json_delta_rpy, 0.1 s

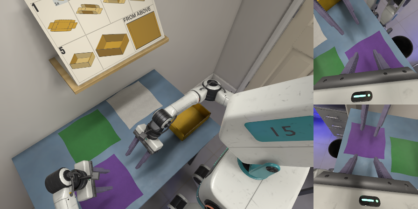R 420 205 112, 7 61 -79, 99 -11 0, 65. L 435 341 114, -14 -38 -91, -86 50 -8, 58. Base. Camera 183 332 969, 36 -41 -84, -73 -69 2

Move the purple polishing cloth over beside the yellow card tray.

{"right": {"position": {"x": 0.3, "y": 9.3, "z": -4.5}, "rotation": {"roll": -1.1, "pitch": 0.4, "yaw": -0.2}, "grip": 0.47}, "left": {"position": {"x": 1.3, "y": 12.8, "z": -2.2}, "rotation": {"roll": -0.6, "pitch": 0.7, "yaw": 2.7}, "grip": 0.46}}
